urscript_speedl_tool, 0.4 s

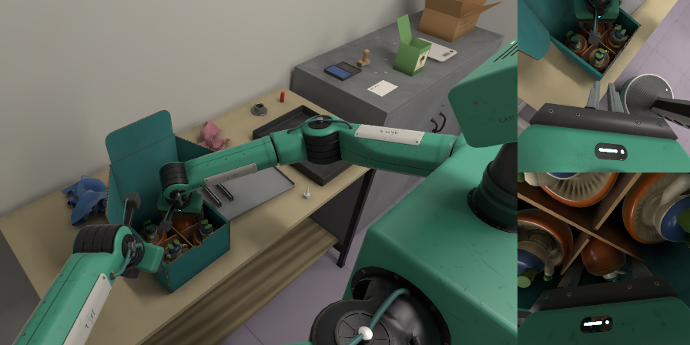R -175 855 719, -1 98 22, -100 -2 4, 82. L -193 691 480, 15 85 51, 96 0 -29, 14. Base. Camera 906, 3 68 74, 100 -4 0

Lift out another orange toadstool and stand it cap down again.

speedl(in_tool([0.001, 0.000, 0.008, 0.00, 0.00, 0.00]), a=5) # right
rq_move(66) # right
speedl(in_tool([0.000, 0.000, 0.000, 0.00, 0.00, 0.00]), a=5) # left
rq_move(222) # left
set_base([0.000, 0.000, 0.000])
